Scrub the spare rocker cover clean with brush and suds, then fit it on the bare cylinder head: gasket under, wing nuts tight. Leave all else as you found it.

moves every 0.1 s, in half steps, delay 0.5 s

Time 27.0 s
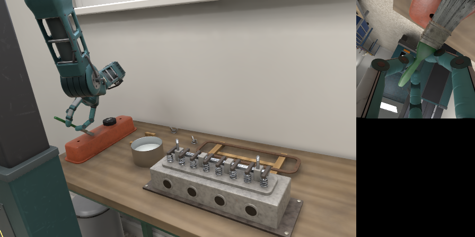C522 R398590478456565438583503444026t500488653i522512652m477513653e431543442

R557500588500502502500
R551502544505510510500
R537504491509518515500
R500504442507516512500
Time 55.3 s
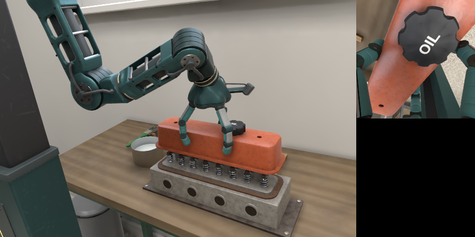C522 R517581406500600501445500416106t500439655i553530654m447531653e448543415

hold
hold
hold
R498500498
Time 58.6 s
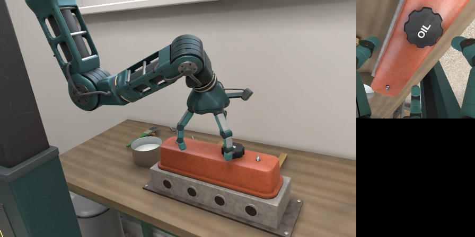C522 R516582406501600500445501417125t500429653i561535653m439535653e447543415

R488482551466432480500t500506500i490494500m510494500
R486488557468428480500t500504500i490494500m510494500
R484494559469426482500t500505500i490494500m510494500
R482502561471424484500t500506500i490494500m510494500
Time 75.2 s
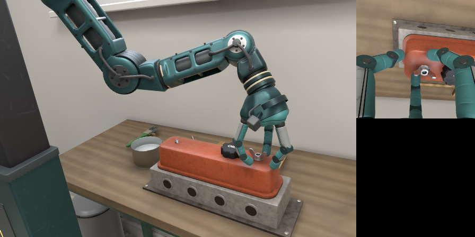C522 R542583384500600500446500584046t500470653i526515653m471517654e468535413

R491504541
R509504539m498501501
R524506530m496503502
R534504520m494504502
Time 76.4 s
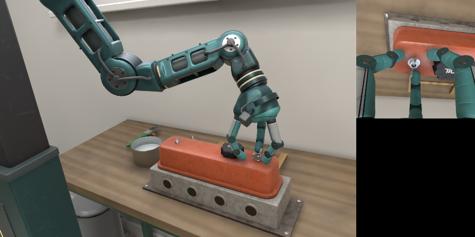C522 R542584391499600500446499584042t500470653i526515653m476514652e468536416

R460502499m507496498
R457502515m509495498
R464502529m507496498
R477502538
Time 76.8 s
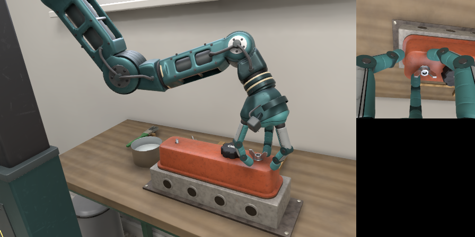C522 R543584384499600500446500584048t500470653i526515653m468518654e469535413

R491504541m502499500
R511504537
R526506530m496502502
R536504519m494503502
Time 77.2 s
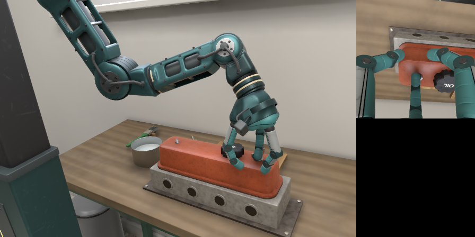C522 R536584383500600500447500585045t500470653i526515653m472516653e463538414

R536502501m493504502
R535500487m494504502
R526500476m494503502
R516500467m496502501
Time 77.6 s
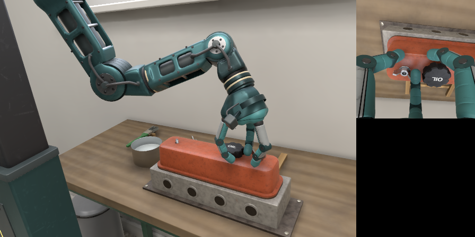C522 R534583390500600500447500585038t500470653i526515653m481511650e462539417

R501500464
R487500465
R474500474m503498499
R465500485m505497499
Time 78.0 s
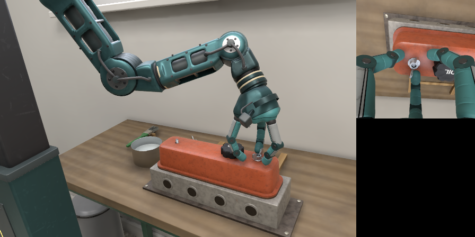C522 R542584391499600500446500584043t500470653i526515653m474515653e469535416

R462500499m507496498
R459504515m508495498
R466502531m507496498
R477502538
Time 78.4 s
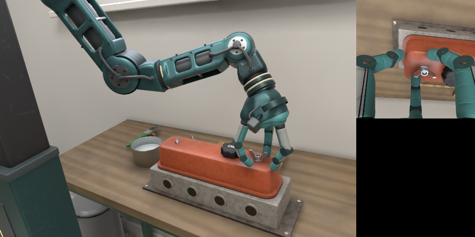C522 R542584384499600500446500584047t500470653i526515653m469518654e469535413

R491506541
R511506537
R526504530m496502502
R534504520m494503502
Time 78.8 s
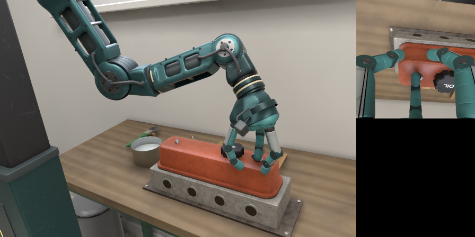C522 R536584384500600500447500585043t500470653i526515653m474515652e462538415

R536502501m493504503
R533500488m494504502
R526500474
R516500467m497502501
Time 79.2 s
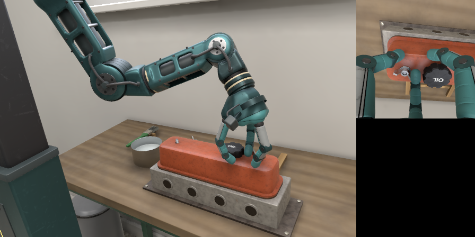C522 R534584390500600500447500585038t500470653i526515653m481511650e462539416

R501500464
R488500467
R474500474m503498499
R465500485m505497498
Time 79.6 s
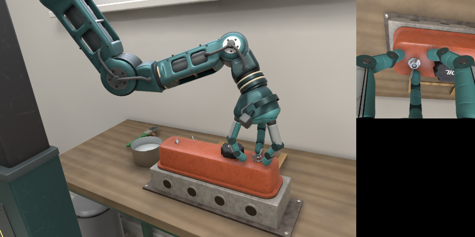C522 R542585391499600500446500584042t500470653i526515653m475514653e468536416

R460502499m507496498
R459504515m508496498
R466500531m506497498
R477502538
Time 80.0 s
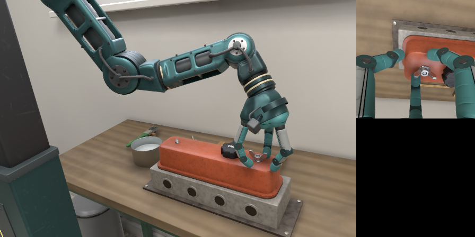C522 R543585384499600500446499584047t500470653i526515653m469518654e469535413

R493504541
R511504539
R526504530m496502502
R535504515m495503502
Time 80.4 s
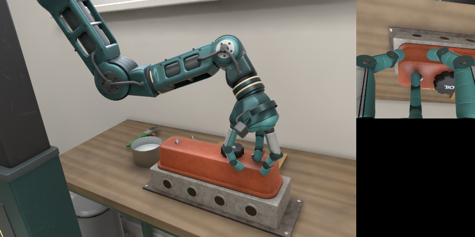C522 R536584383500600500447500585044t500470653i526515653m473516653e463538414

R538502499m494503502
R533500486m494503502
R522498474m494503502
R514498469
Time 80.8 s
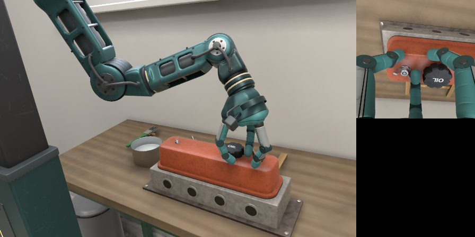C522 R534584390500600500447500585039t500470653i526515653m480511650e462539417

R511496479
R509492491
R508476497m504498499
R506460500m506497498
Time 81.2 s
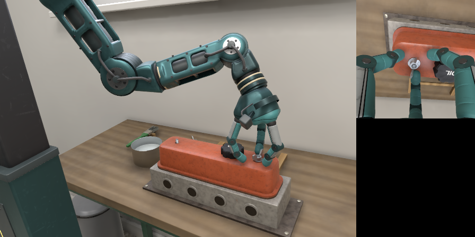C522 R541585391499600500446499584042t500470653i526515653m476514652e468536416

R502468500m507496498
hold
hold
hold
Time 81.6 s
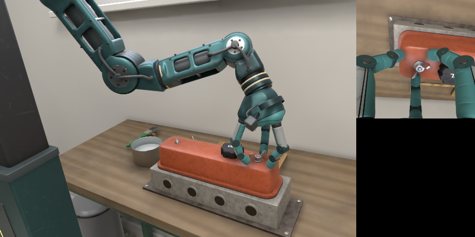C522 R542584389499600500446499584048t500470653i526515653m468518654e470535415

R502502504500486500500t500503500i497498500m503499500
R505502508500468500500t500506500i495497500m504497500
R503502512502450500500i495497500m504497500
R503500516502442498500t500505500i495497500m505497500
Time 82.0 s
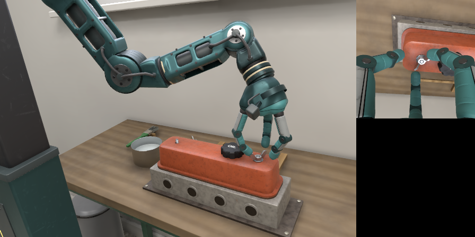C522 R543579388499600500446500584043t500470653i526515653m474515653e470534415

R503500512500452498500t500504498i495497498m504497498
R503502508500468500500t500510496i488493494m511494495
R502508504500484500500t500501500i499500500m501500500
R502516502
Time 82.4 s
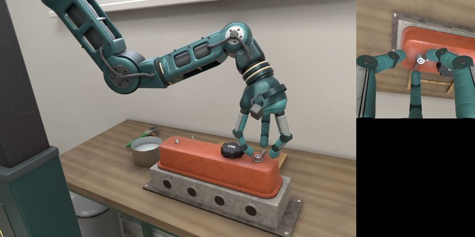C522 R544579389499600500437500578037t500473653i524514653m477513653e469535415

R500524500t500496502
R498526500500504500500
R498516498500520500500
R498506498500536500500
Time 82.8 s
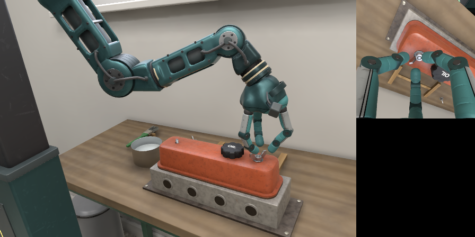C522 R544579392500600500414500551021t500481651i516509651m484509650e466536414

R498500498500548500500
R498500496500552500500
R496500498500554500500
R496500500500554500500
